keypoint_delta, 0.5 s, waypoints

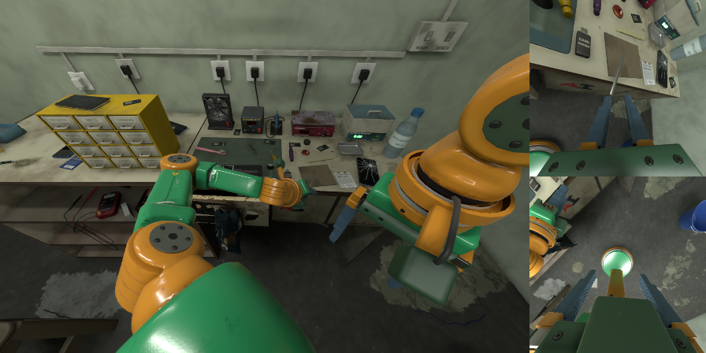R 147 272 92, 0 100 0, 70 0 -71, 80. L 141 455 341, 54 69 48, 77 -64 6, 24. Camera 492, 0 73 68, 100 0 0

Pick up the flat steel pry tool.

R500500500500500500500500500 L488545451489403570521427566
